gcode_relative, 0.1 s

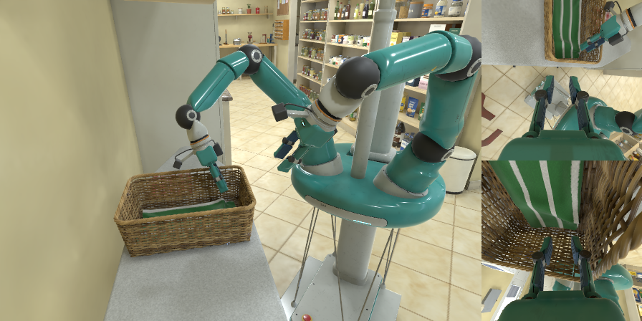R 462 -310 971, -9 41 -91, -72 -66 -23, 34. L 519 -74 1143, 1 -57 -82, -65 -62 43, 28. Camera 1051 191 1426, -73 -53 -43, -58 82 -3

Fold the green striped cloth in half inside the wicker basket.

T1 G91 G1 X0.4 Y-0.5 Z-1.2 A-0.4 B0.6 C0.0 S34.5
